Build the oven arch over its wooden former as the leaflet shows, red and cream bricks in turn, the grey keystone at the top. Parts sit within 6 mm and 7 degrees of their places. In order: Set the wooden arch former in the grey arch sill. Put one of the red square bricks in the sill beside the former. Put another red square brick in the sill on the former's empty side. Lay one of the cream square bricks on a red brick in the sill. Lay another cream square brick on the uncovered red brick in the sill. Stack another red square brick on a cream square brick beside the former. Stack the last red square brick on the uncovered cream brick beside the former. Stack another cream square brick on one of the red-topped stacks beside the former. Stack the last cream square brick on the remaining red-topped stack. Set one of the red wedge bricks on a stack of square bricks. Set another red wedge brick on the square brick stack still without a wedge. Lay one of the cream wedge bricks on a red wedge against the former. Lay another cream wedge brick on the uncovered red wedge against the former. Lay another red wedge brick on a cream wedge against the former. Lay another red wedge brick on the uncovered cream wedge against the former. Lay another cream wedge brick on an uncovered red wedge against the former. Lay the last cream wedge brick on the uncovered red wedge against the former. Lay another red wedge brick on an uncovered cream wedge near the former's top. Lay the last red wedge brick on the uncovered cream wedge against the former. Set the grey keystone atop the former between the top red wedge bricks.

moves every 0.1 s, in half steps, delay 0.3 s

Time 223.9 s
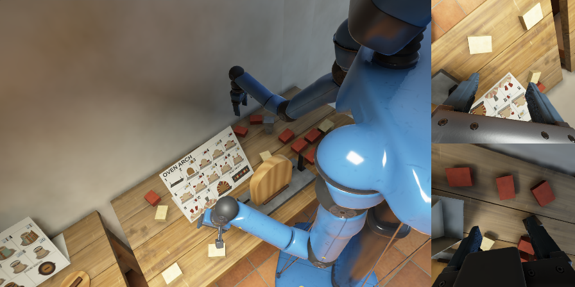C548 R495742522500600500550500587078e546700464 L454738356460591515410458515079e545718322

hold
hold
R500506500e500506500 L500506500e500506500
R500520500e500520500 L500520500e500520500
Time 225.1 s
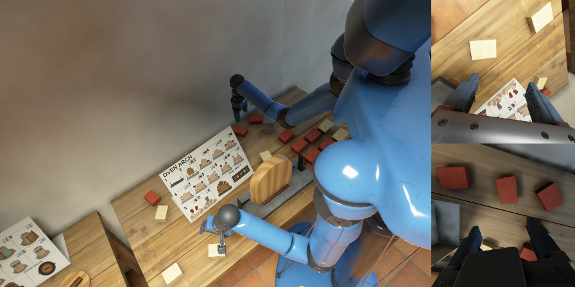C548 R494756522500600500550500587078e547713463 L453752356461591515410458515079e546731322

R500528500e498540502 L500530500e496540502
R500514500e498526502 L500514500e494528503
hold
R502498500
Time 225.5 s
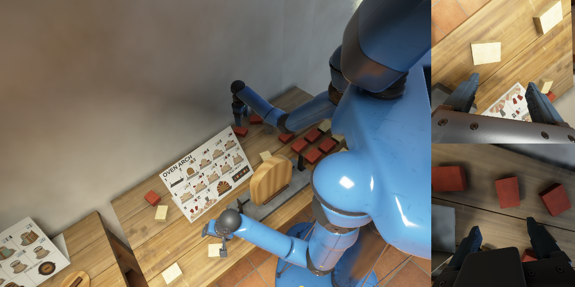C548 R494764522500600500550500587078e547722463 L453761356461591515410458515079e546740322

hold
hold
R497520508
R494540519
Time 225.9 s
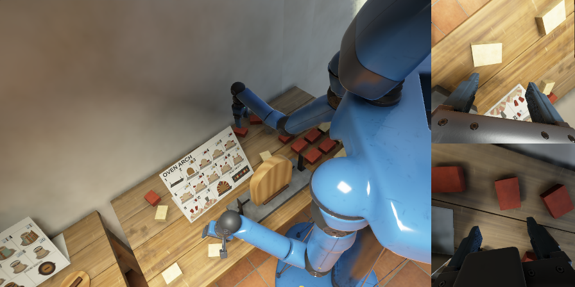C548 R495765522500600500550500587078e547723464 L453762356460591515410458515079e545741322

R491554527
R491562531
R493552523
R495534513502498502500
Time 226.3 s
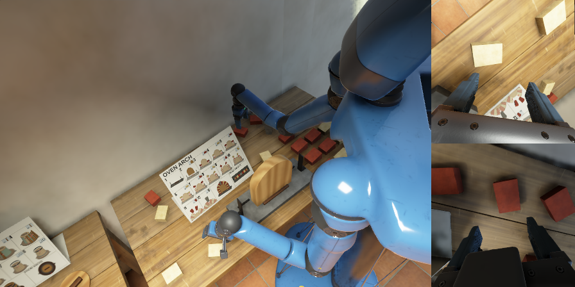C548 R494771524500600500550500587078e545721466 L453762356461591515410458515079e545741322

R499516506
R500504502
R500500500500500500500
hold
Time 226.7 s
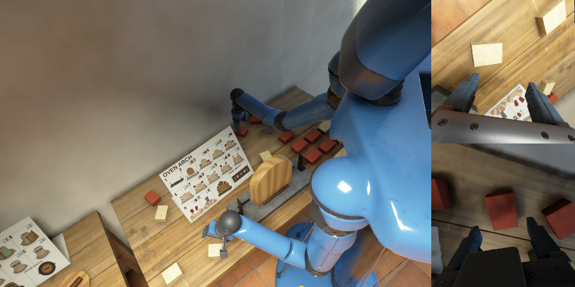C548 R492781529500600500549500587078e544719468 L453762356461591515410458515079e545741322

hold
R500514500
R500530498500502500500
R500542498
